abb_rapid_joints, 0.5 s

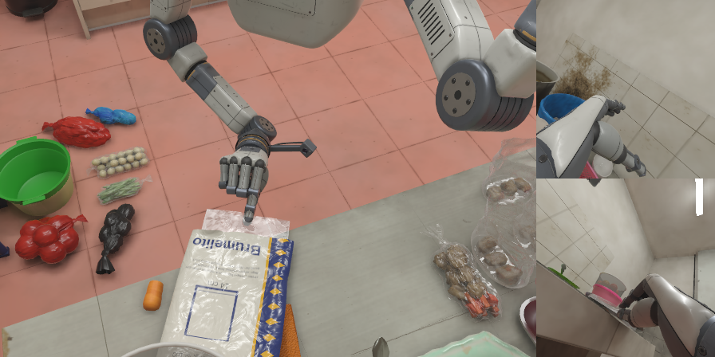R joints 8 12 -76 77 -114 -69 126, 383 73 795, 92 28 -26, 25 8 97, 0, tips 15 40 125, 18 52 126, 7 44 63, -10 41 57, -21 41 52. L joints 69 31 31 115 -12 -90 52, 378 547 1317, 94 30 -17, 25 -93 -27, 96, tips 15 12 123, 21 -106 124, 4 -106 125, -13 -107 122, -28 -104 102. Torso joints 527. Camera 757 275 1459, -55 -24 -80, -40 92 0
T_ROB_R: MoveAbsJ [8.1,12.3,-75.8,77.3,-114.3,-68.9,125.9], vmax, fine, tool0;
T_ROB_R: g_MoveTo 0.0;
T_ROB_R: Set_thumb [14.9,39.6,125.5];
T_ROB_R: Set_index [17.7,52.2,126.0];
T_ROB_R: Set_middle [6.7,44.2,63.4];
T_ROB_R: Set_ring [-10.0,41.4,57.0];
T_ROB_R: Set_little [-21.5,40.9,51.6];
T_ROB_L: MoveAbsJ [68.7,31.5,31.2,114.8,-12.2,-90.0,52.2], vmax, fine, tool0;
T_ROB_L: g_MoveTo 96.0;
T_ROB_L: Set_thumb [15.0,12.0,123.1];
T_ROB_L: Set_index [21.1,-105.6,124.2];
T_ROB_L: Set_middle [4.0,-106.2,125.3];
T_ROB_L: Set_ring [-12.6,-106.9,121.5];
T_ROB_L: Set_little [-28.2,-104.4,102.2];
Set_torso [526.6];

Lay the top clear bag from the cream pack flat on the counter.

T_ROB_R: MoveAbsJ [0.3,22.0,-79.4,93.1,-116.6,-70.3,119.4], vmax, fine, tool0;
T_ROB_R: Set_thumb [16.4,55.5,120.4];
T_ROB_R: Set_index [19.1,37.3,120.0];
T_ROB_R: Set_middle [6.7,44.1,63.3];
T_ROB_R: Set_ring [-10.0,42.6,55.8];
T_ROB_R: Set_little [-20.9,40.5,51.6];
